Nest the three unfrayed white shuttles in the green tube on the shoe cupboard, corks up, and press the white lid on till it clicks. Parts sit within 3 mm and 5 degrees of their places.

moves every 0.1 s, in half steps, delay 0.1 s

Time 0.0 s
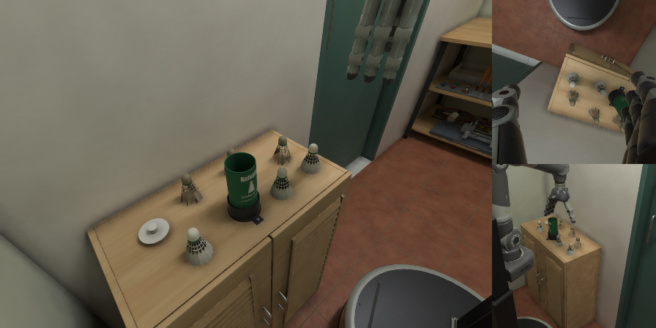C540 R565542382500600500447500415152t500408676i530590678m500590678r470590678e639443322

hold
Ri500503499r500503499
Ri500513494r500513494
Ri500520490r500520490
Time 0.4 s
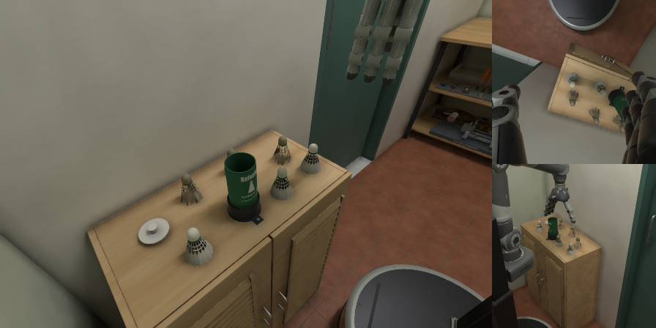C540 R565542381500600500447500415152t500408676i530594677m500590678r470594677e639443322

Ri500528483r500528483
Ri500522485r500522485
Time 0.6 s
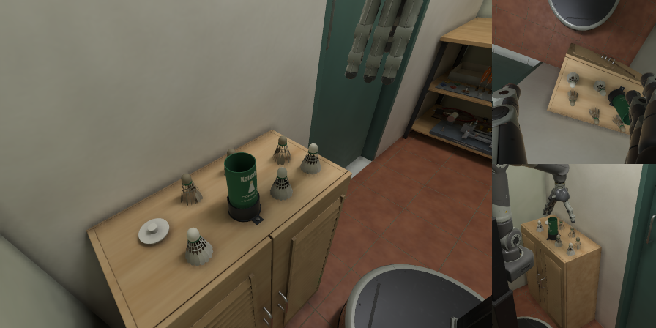C540 R565542381500600500447500415152t500408676i530610669m500590678r470610669e639443322

Ri500512491r500512491
Ri500506494r500506494
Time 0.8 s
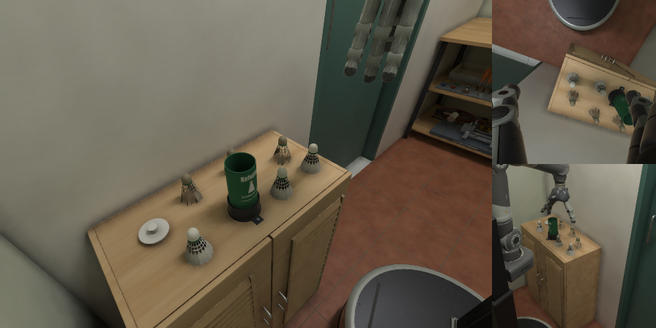C540 R565542381500600500447500415152t500407676i530621660m500590678r470621660e639443322

hold
Rt500501500m500499500
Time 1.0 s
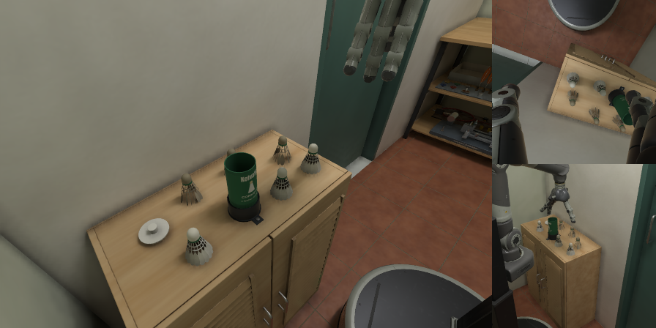C540 R565542381500600500447500415152t500407676i530621660m500590678r470621660e639443322

R497508503500498500500t500509500m500491500
R491522505500496500500t500512500m500488500
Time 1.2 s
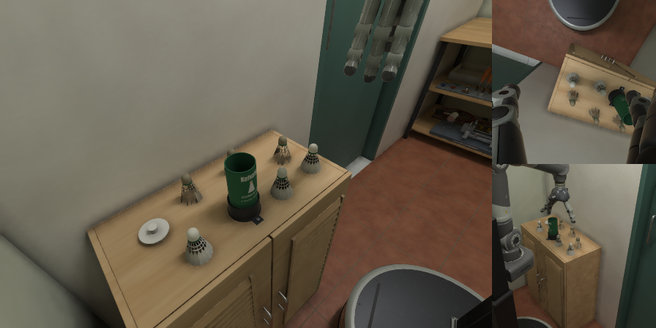C540 R565543382500600500448500415152t500410676i530619662m500587679r470619662e638443323

R484536509500494500500t500511500m500489500
R478548511500492500500t500509499m500490499
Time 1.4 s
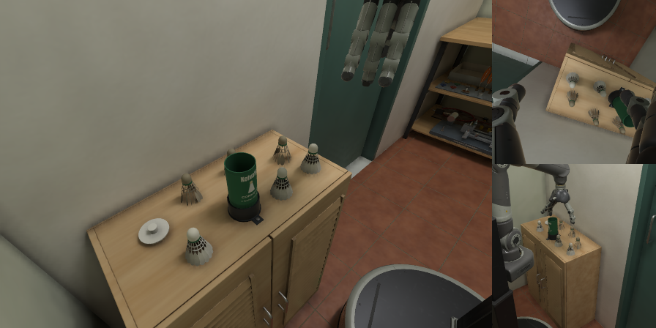C540 R563547383500600500449500414137t500418676i530619662m500578679r470619662e635443324

R476554515500490500500t500507499m500489499
R476554515501490502500t500507500m500489500
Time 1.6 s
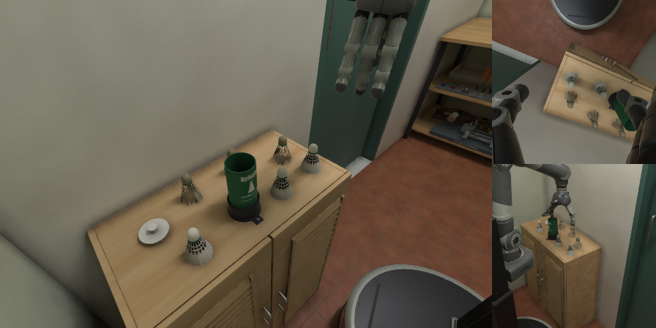C540 R561553384501600499453500412125t500423676i530619662m500572678r470619662e630443327

R478554514501490502500t500507500m500488500
R476554512501490502500t500507500m500488500
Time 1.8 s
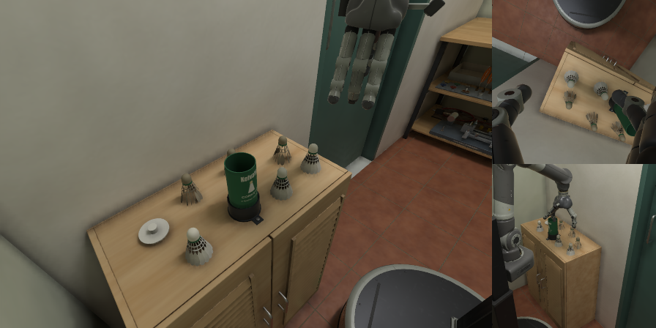C540 R558559386501600500456500410115t500426676i530619662m500565678r470619662e625444329

R475554514501490502500t500508500m500488500
R476554515501490502500t500508500m500488500
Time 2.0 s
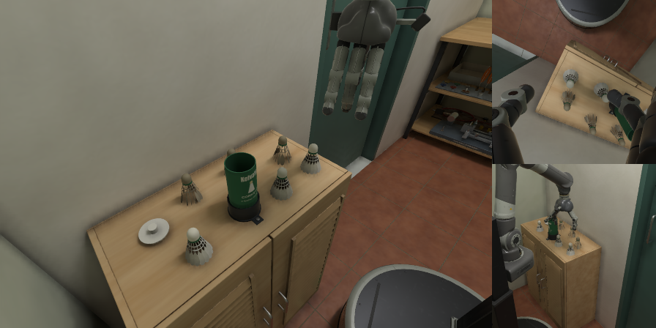C540 R555565387501600500460500408103t500431676i530619662m500557678r470619662e619445332

R478554514500488503500t500509500m500488500
R476554512500490503500t500509500m500488500
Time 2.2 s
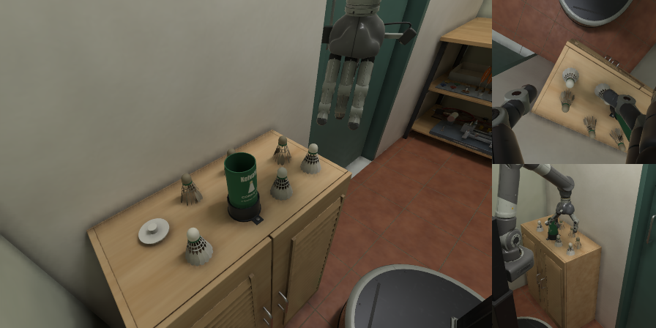C540 R553570388501600500463500407095t500434676i530619662m500552678r470619662e617446334

R478552514501490502500t500509500m500488500
R478552514501490502500t500510500m500488500
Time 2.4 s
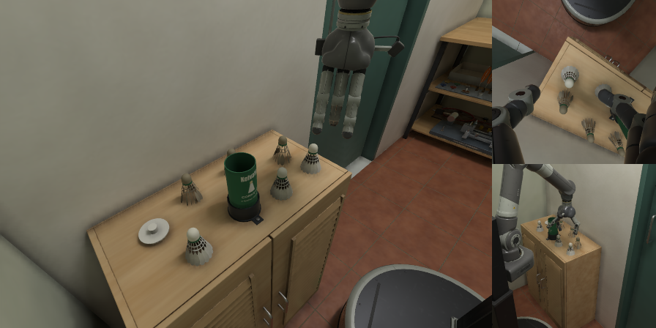C540 R550577390500600500467500405080t500440676i530619662m500543678r470619662e609448338

R476554512501490502500t500510500m500495500
R476554512500490500500t500510500m500495500
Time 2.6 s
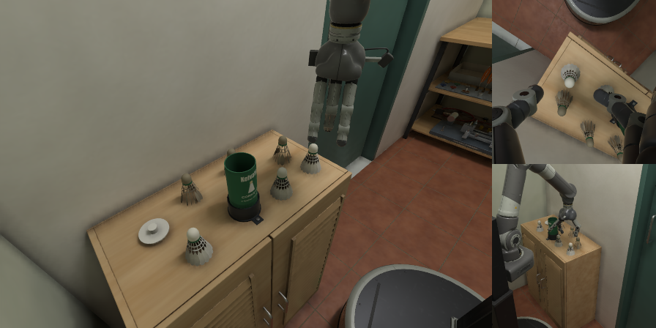C540 R547584392500600500471500404069t500445676i530619662m500538678r470619662e604451341

R478552514500490500500t500511500m500497500
R479548513501490502500t500512500
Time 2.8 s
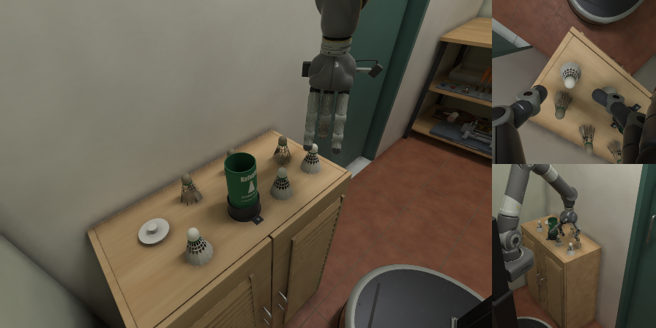C540 R545590393501600499475500403062t500451676i530619662m500536678r470619662e599454345

R484540509501492502500t500512500
R490528506501496502500t500501499m500496499
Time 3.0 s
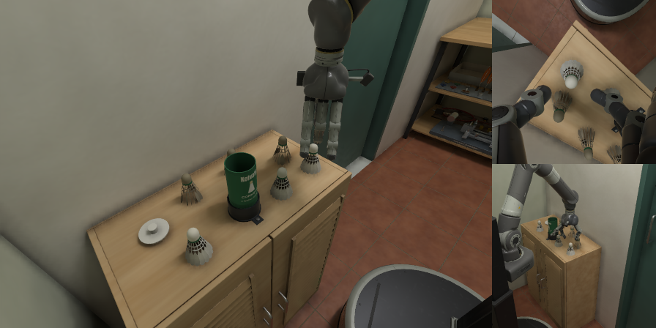C540 R543594394501600500478500402054t500458676i530619662m500535678r470619662e595456347

R493516504501498502500t500504499i500503497m500491498r500503497
Ri500505495m500498499r500505495
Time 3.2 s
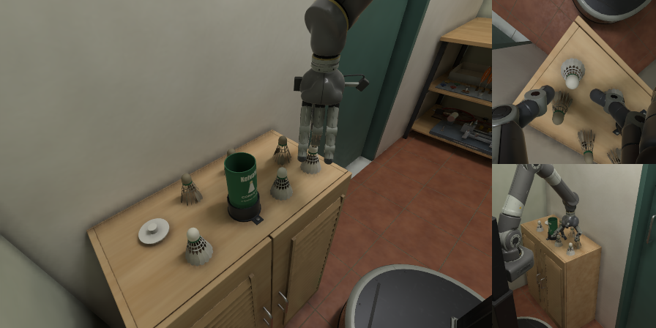C540 R542596395500600500479500402050t500458676i530619662m500532677r470619662e594457348

R500500500t500507499i500504497m500495499r500504497
Rt500503500i500509492m500505501r500509492
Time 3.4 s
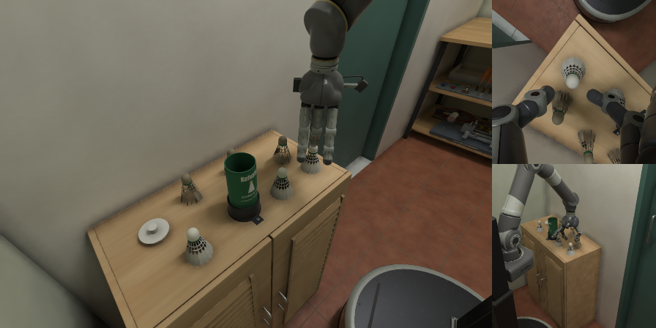C540 R542596395500600500479500402045t500461675i530619662m500530677r470619662e594457348

Rt500500501i500506495m500502501r500506495
R503514500t500507500m500494501
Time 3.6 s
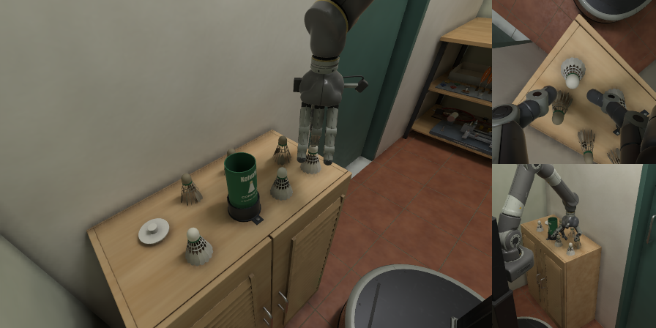C540 R542596395500600500479500402046t500463676i530625657m500532677r470625657e594457348

R504538502t500511500m500489500
R504548502t500512500m500489500
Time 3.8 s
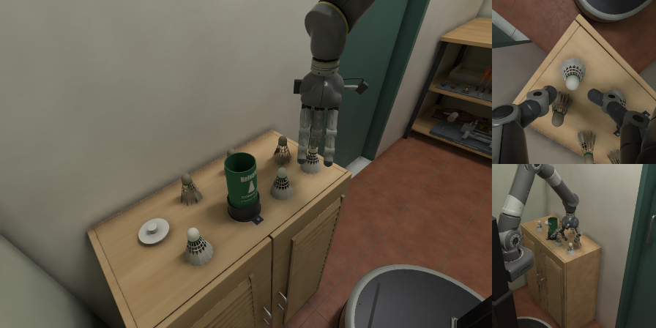C540 R542600395500600500479500402036t500467676i530624657m500526678r470624657e592459350

R501540502t500511500m500496500
R501524502t500505500m500497500
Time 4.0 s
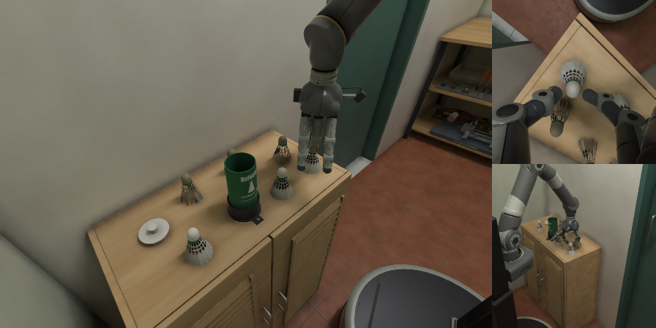C540 R543604395500600500479500402026t500472676i530624658m500522678r470624658e591460351

R500512500t500505500
Rt500502499m500495499
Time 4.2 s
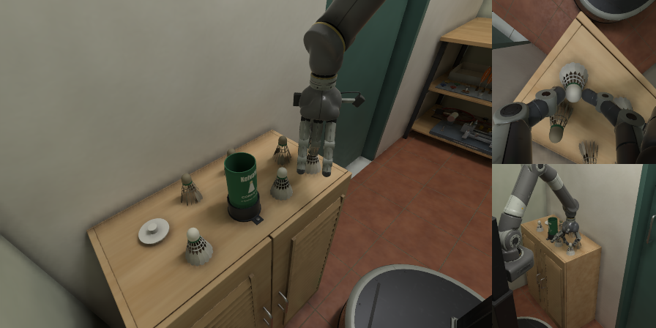C540 R543607395500600500479500402022t500476676i530624658m500521678r470624658e589461352

Rt500505498i500497503m500489497r500497503
Rt500508497i500492506m500484495r500492506
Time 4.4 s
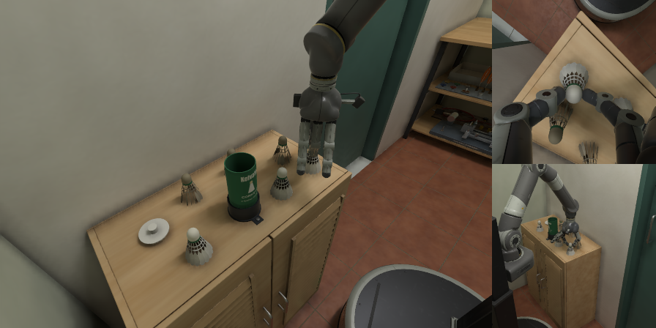C540 R543607395500600500479500402021t500476676i530623658m500520678r470623658e589461352

Ri500490508m500486495r500490508
Rt500510497m500486495
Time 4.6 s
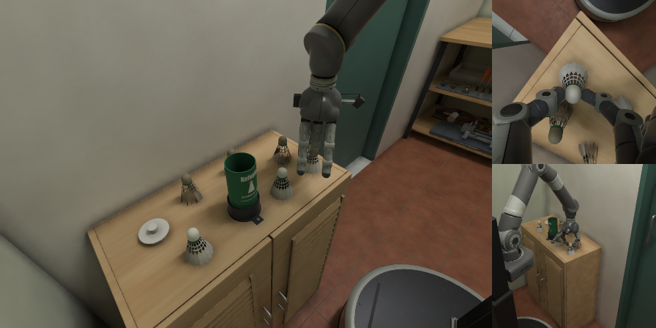C540 R543607395500600500479500402020t500476676i530617663m500519678r470617663e589461352

R499488498i500492506r500492506
R497470497500498500500i500492505r500492505
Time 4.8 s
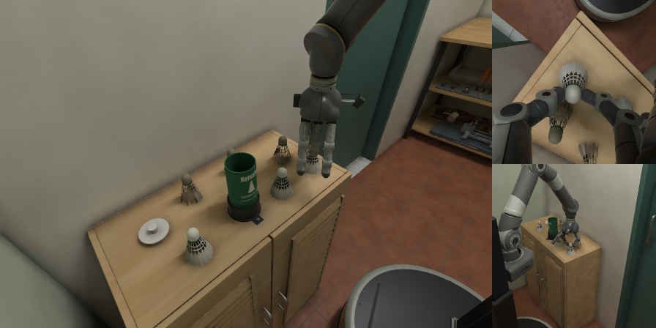C540 R542606395500600500479500402020t500476676i530613666m500519678r470613666e589461352

R487450491i500492505r500492505e516480473
R474432483500498500500i500492505r500492505e520478465
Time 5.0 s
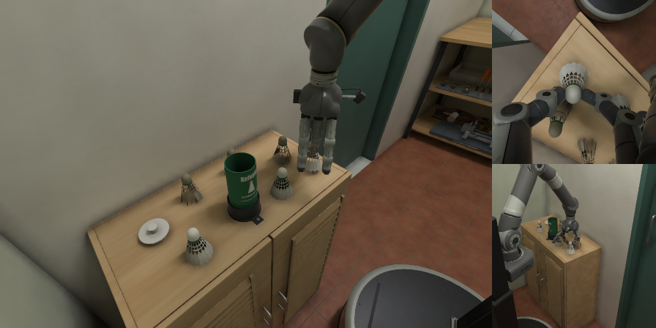C540 R542602395500600500480500402020t500476676i530609669m500519678r470609669e591460351

R464424473500498500500i500492505r500492505e522478465
R457424466499498498500e518482466
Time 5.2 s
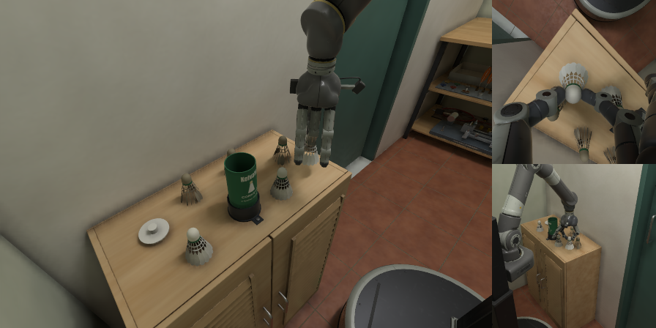C540 R538594392500600501480500402020t500476676i530605672m500519678r470605672e593457347

R448426461499496498500
R442432457
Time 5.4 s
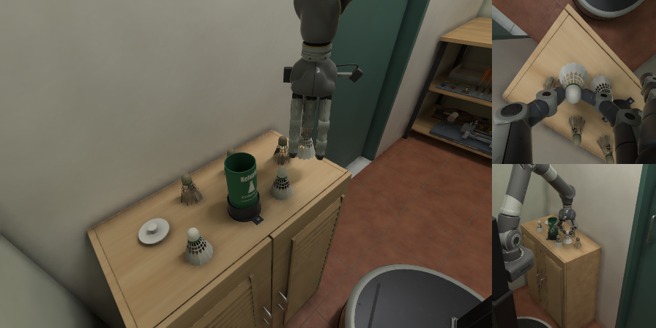C540 R532584387500600500482500402020t500476676i530600675m500519678r470600675e596454341

R441436456500498500500
R438440456500496500500
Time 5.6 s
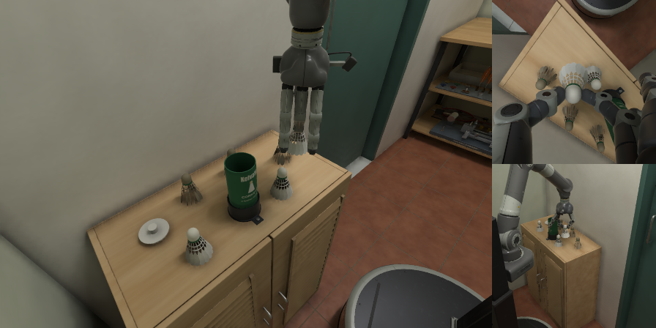C540 R525576382500600501483501401020t500476676i530600675m500519678r470600675e596453339

R434444451
R430450449499498498500
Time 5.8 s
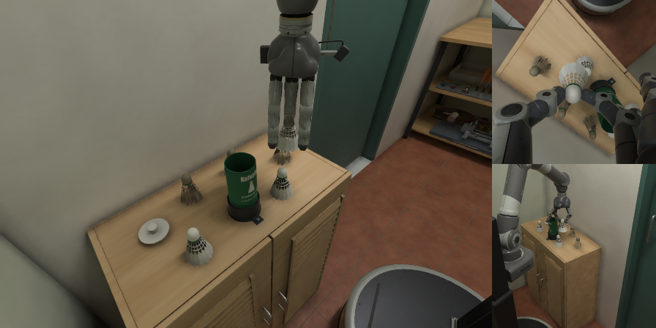C540 R518570377500600501484500401020t500476676i530600675m500519678r470600675e595454337

R429458448500496500500
R427466446
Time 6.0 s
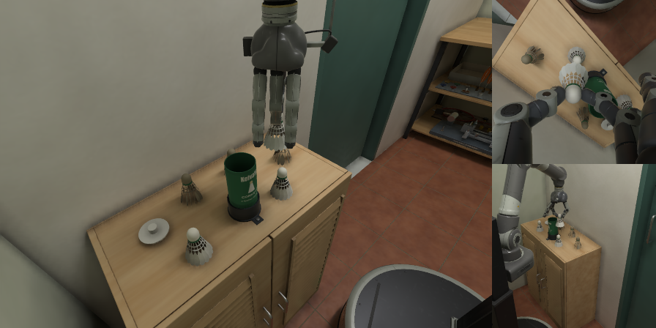C540 R512566372500600500485500401020t500476676i530600675m500519678r470600675e594454336

R427478446498498501500
R430494449498498501500
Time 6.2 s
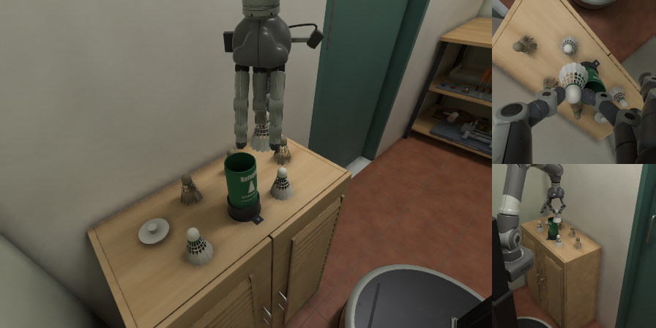C540 R502562365500600500486500401020t500476676i530600675m500519678r470600675e589457334

R443506459500498500500
R460512469500498500500
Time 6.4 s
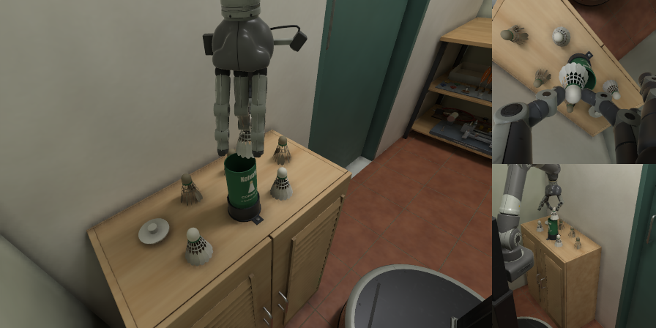C540 R495563360500600500487500401020t500476676i530600675m500519678r470600675e584459333

R477512483
hold
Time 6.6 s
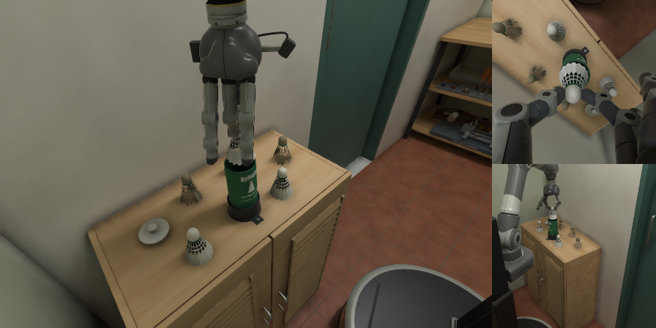C540 R492564358501600500487500401020t500476676i530600675m500519678r470600675e581461333

R500500500
hold
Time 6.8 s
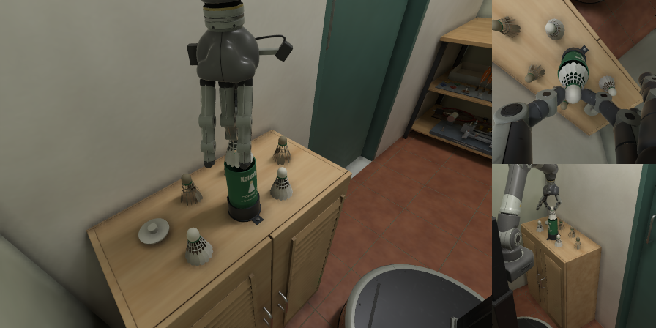C540 R492564358500600500487500401020t500476676i530600675m500519678r470600675e581461333

hold
R500506500
